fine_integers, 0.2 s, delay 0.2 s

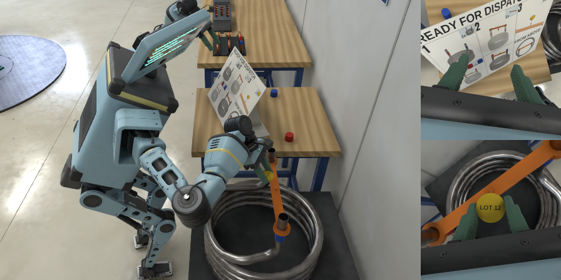R 468 -422 161, 42 -35 -84, -63 -78 1, 40. L 461 267 339, 48 -38 -79, -62 -79 0, 66. Base. Camera 90 -1197 1027, 17 75 -64, 97 -24 -2
46775,-42174,16146,26741,-9489,7885,4007,46078,26674,33897,26308,-9133,9063,6581,0,0,0

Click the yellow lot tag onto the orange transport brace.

49489,-44379,14060,26741,-9479,7951,3011,46081,26636,33899,26310,-9133,9060,6581,-2,-1,0
